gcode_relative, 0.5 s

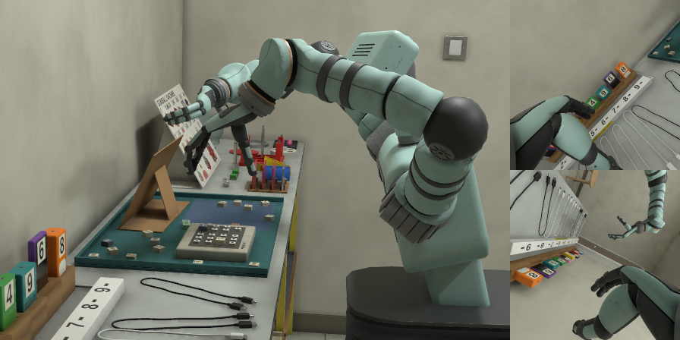R 597 -51 329, 88 32 -35, -30 95 11, 49, tips 13 9 104, 18 70 105, 3 71 105. L 439 350 316, 0 0 -100, -100 0 0, 81, tips 13 10 103, 18 -89 104, 3 -90 105. Base. Camera 278 1694 616, 8 -97 -22, -100 -9 3

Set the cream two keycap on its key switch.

T1 G91 G1 X-47.4 Y-53.8 Z-70.8 A-50.2 B-4.5 C51.6 S49.5
